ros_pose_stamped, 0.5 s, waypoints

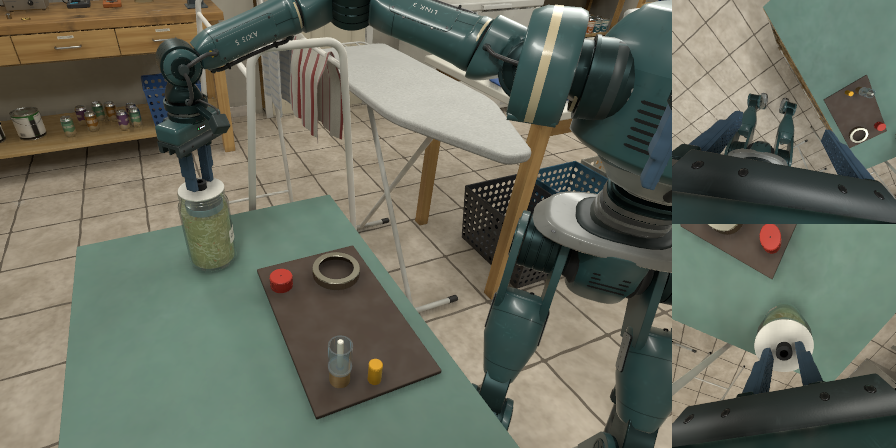R 242 -736 187, 0 -2 -100, 100 -5 0, 31. L 350 -44 402, 0 0 -100, 0 -100 0, 110. Base. Camera 794 -226 598, -75 -32 -58, -40 92 1
right_pose: {position: {x: 0.2420, y: -0.7359, z: 0.1869}, orientation: {x: 0.724, y: 0.689, z: -0.007, w: 0.006}}
right_gripper: {position: 0.0315}
left_pose: {position: {x: 0.3498, y: -0.0444, z: 0.4019}, orientation: {x: 1.000, y: 0.000, z: 0.000, w: 0.000}}
left_gripper: {position: 0.1100}
base: {forward: 0.0000, left: 0.0000, turn_left: 0.000}

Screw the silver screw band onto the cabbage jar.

right_pose: {position: {x: 0.2310, y: -0.6861, z: 0.1969}, orientation: {x: 0.725, y: 0.689, z: -0.005, w: 0.003}}
right_gripper: {position: 0.0698}
left_pose: {position: {x: 0.3501, y: -0.0441, z: 0.4027}, orientation: {x: 1.000, y: 0.000, z: 0.000, w: 0.001}}
base: {forward: -0.0001, left: 0.0002, turn_left: 0.000}
